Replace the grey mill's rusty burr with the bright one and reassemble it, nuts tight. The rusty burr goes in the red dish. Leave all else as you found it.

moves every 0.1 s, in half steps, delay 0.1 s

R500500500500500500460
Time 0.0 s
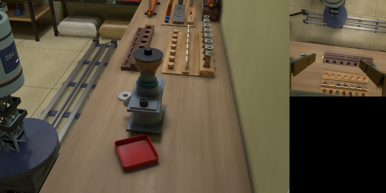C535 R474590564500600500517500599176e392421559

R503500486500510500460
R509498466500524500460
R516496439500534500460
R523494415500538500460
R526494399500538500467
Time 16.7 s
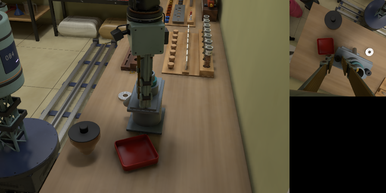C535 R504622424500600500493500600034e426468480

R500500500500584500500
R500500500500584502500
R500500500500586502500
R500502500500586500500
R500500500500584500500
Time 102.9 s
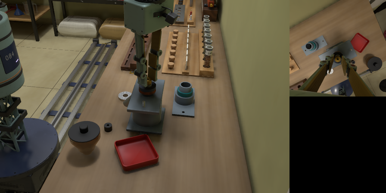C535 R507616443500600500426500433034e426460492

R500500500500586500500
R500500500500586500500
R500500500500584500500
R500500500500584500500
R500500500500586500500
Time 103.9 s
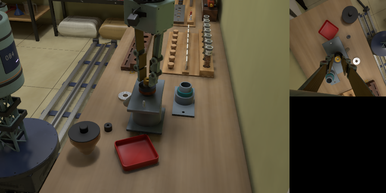C535 R507616443500600500431500573034e426460492

R500500500500586500500
R500500500500586500500
R500500500500584500500
R500500500500584500500
R500500500500586500500
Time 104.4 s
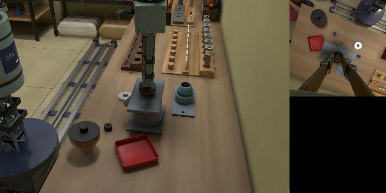C535 R507616443500600500501500600034e426460492

R500500500500586500500
R500500500500584500500
R500500500500584500500
R500500500500584500500
R500500500500584500500
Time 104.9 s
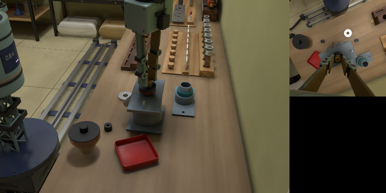C535 R507616443500600500570500571034e426460492

R500500500500586500500
R500500500500586500500
R500500500500584500500
R500500500500584500500
R500500500500586500500
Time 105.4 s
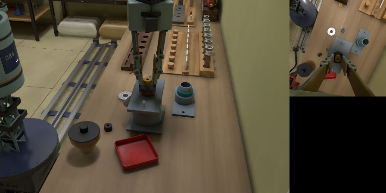C535 R507616443500600500600500502034e427460492

R500500500500586498500
R500500500500584498500
R500500500500584500500
R500500500500586500500
R500502500500584500500
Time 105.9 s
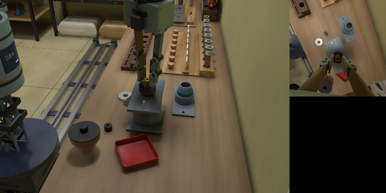C535 R507616443500600500573500432034e426460492

R500500500500584500500
R502500500500584500500
R500500502500586500500
R500500502500586500500
R500500500500580500466
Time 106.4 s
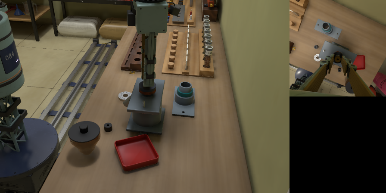C535 R507616443500600500505500400034e426460492

R500498498500550500500
R500498500500518500500
R500498500500502500500
hold
hold
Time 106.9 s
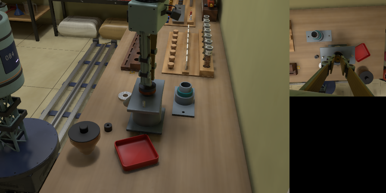C535 R507616443500600500467500406024e426460492

hold
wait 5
R500496500500466500500
R500496500500432500500
R500496500500416500500
R500496500500414500500
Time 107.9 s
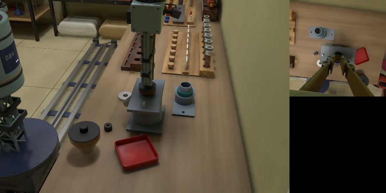C535 R507616443500600500490500400024e426460492

R500496500500414500500
R500496500500416500500
R500498500500416500500
R500498500500414500500
R500498500500414500500
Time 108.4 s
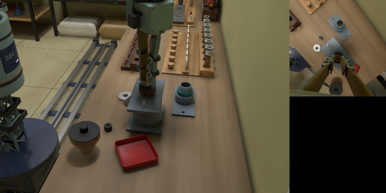C535 R507616443500600500562500422024e426460492

R500498500500416500500
R500498500500416500500
R500498500500414500500
R500498500500414500500
R500498500500416500500
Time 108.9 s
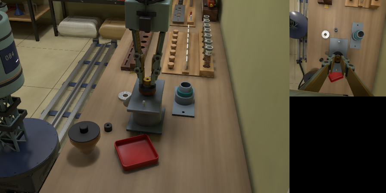C535 R507616443500600500599500487024e426460492

R500498500500416500500
R500498500500414500500
R500498500500414500500
R500498500500416500500
R500498500500416500500
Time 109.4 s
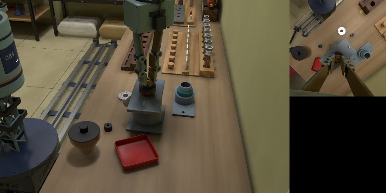C535 R507616443500600500580500560024e426460492

R500498500500414500500
R500498500500414500500
R500498500500416500500
R500498500500416500500
R500498500500414500500
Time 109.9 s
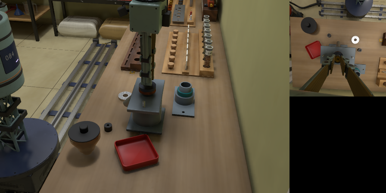C535 R507616443500600500516500599024e426460492

R500498500500414500500
R500498500500414500500
R500498500500416500500
R500498500500416500500
R500498500500414500500
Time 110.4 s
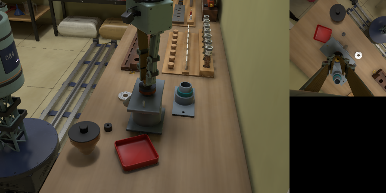C535 R507616443500600500442500582024e426460492

R500498500500414500500
R500498500500414500500
R500498500500416500500
R500498500500416500500
R500498500500416500500
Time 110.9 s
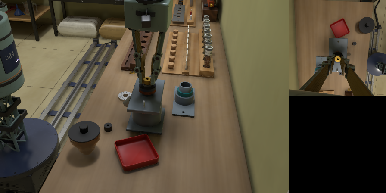C535 R507616443500600500402500518024e426460492

R500498500500414500500
R500498500500414500500
R500498500500414500500
R500498500500420500510
R500498500500450500500
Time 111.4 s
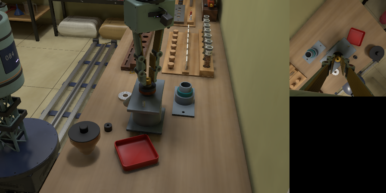C535 R507616443500600500417500445024e426460492

R500500500500480500500
hold
hold
hold
hold
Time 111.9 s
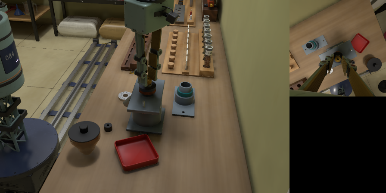C535 R507616443500600500432500427034e426460492

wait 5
R500502500500534500500
R500502500500570500500
R500500500500586500500
R500498500498586500500
R500500500498584500500
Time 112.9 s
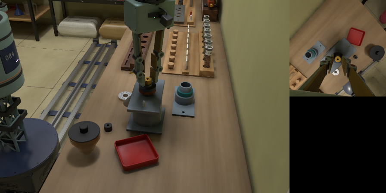C535 R507616443500600501409500459034e426460492

R500500502500586500500
R500500500500586500500
R500500500500584500500
R500500500500584500500
R500500500500586500500
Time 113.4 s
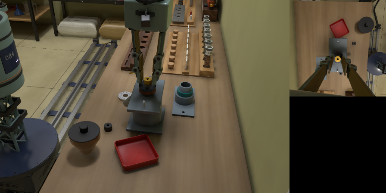C535 R507616443500600500406500534034e426460492

R500500500500584500500
R500500500500584500500
R500500500500586500500
R500500500500586500500
R500500500500584500500
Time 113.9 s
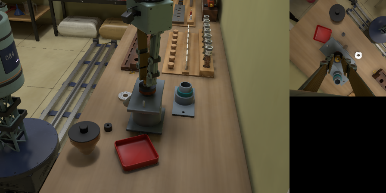C535 R507616443500600500456500590034e426460492

R500500500500584500500
R500500500500584500500
R500500500500586500500
R500500500500586500500
R500500500500586500500
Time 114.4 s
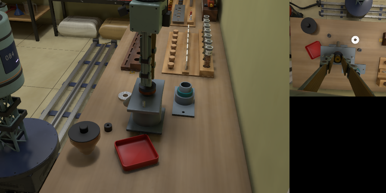C535 R507616443500600500531500595034e426460492

R500500500500584500500
R500500500500584500500
R500500500500584500500
R500500500500586500500
R500500500500586500500
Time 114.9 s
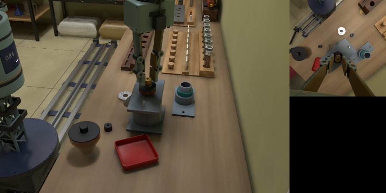C535 R507616443500600500589500547034e426460492

R500500500500586500500
R500500500500584500500
R500502500500584500500
R500500500500584500500
R500500500500586500500
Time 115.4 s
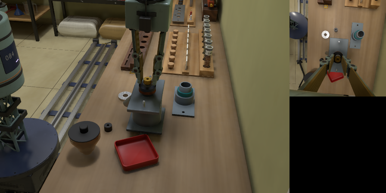C535 R507616443500600500596500472034e426460492

R500500500500586500500
R500500500500584500500
R500500500500584500500
R500500500500586500500
R500500500500586500500
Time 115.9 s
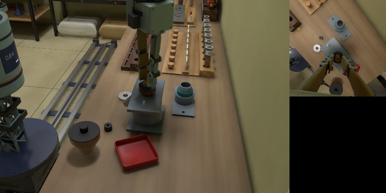C535 R507616443500600500549500413034e426460492

R500500500498584500500
R500500500498584500500
R500500502500578500466
R500498500500552500500
hold
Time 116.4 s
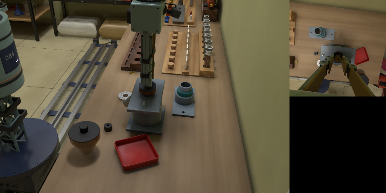C535 R507616443500600500476500403034e426460492

hold
hold
hold
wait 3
R502496500
hold
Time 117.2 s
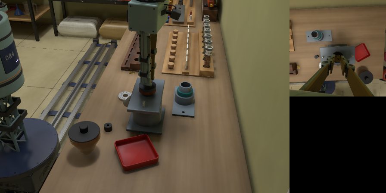C535 R507616443500600500467500405024e426460492

hold
R500492500500484500500
R500488500500466500500
R500488500500442498500
R500490500500424498500
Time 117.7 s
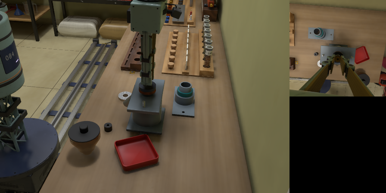C535 R507616443499600500483500401023e426460492

R500490500500414500500
R502490500500414502500
R502490500500414500500
R500490500500414498500
R500490500500414498500
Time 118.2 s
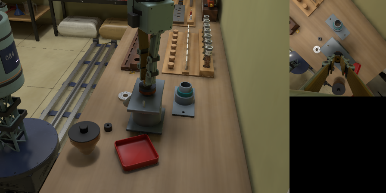C535 R507616443500600500556500417023e426460492

R500490500500414500500
R500490500500414500500
R500490502500414500500
R500490502500414500500
R500490502500414500500
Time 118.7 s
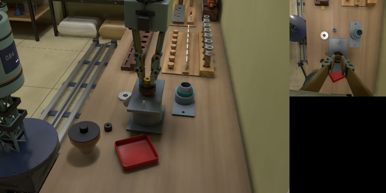C535 R507615443500600500598500481023e426460492

R500490500500414500500
R500490500500414500500
R500490500500414500500
R500490502500414500500
R500490502500414500500
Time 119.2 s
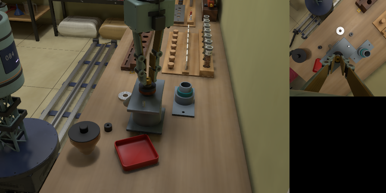C535 R507615443500600500583500555023e426460492

R500490502500414500500
R500490500500414500500
R500490500500414500500
R500490500500414500500
R500490500500414500500
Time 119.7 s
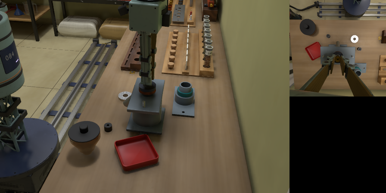C535 R507615443500600500521500598023e426460492

R500490500500414500500
R500490500500414500500
R500492500500414500500
R500492500500414500500
R500492500500414500500
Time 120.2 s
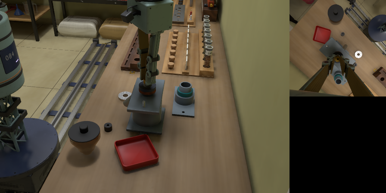C535 R507615443500600500446500584023e426460492

R500492500500414500500
R500492500500414500500
R500492500500414500500
R500492500500414500500
R500492500500414500500
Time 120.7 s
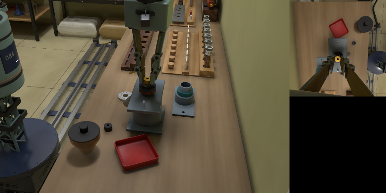C535 R507615443500600500402500522023e426460492

R500492500500414500500
R500492500500414500500
R500492500500414500500
R500494500500420500500
R500502500500448500500
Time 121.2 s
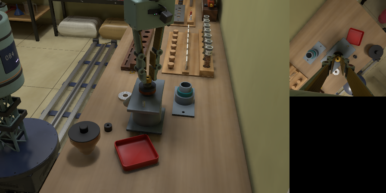C535 R507614443500600500415500447023e426459492

hold
hold
R500500500500500500500
hold
R500498500
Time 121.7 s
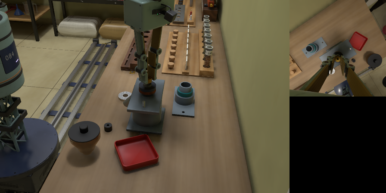C535 R507614443500600500425500434023e426459492

R498486500
R492472500500502500500
R474470497500514500500
R452484494502526500500
R428510491502534500500
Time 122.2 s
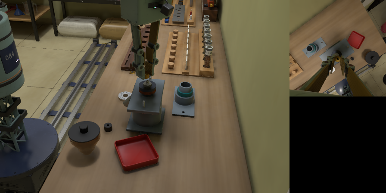C535 R503610443500600499420500439023e423456493

R414534491502534502500
R410554490500534502500
R416566491500534502500
R420572489500534504500
R424574491500534504500
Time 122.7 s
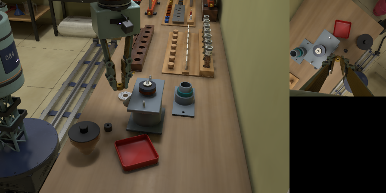C535 R482621440501600500406501467023e415452489

R428578491500534502500
R432582493500534502500
R436584491500534502500
R442582494500534502500
R456570496498534502500
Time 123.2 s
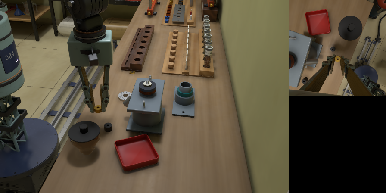C535 R464643438500600501400500497023e415458479

R472556497498532502500
R488540500498526502500
R496524500500518500500
R500510502
R500504500500502500500
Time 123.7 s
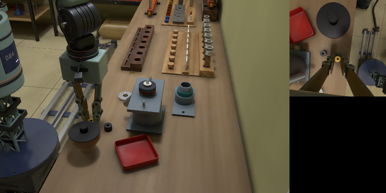C535 R459654438500600500402500520023e418465473

R500500500
hold
R500500500500500500513
hold
hold
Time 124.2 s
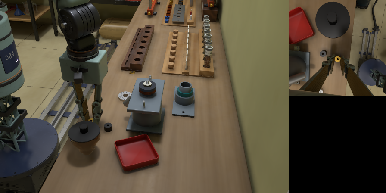C535 R459654438500600500402500521026e418465473

hold
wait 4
R500502500
hold
hold
hold
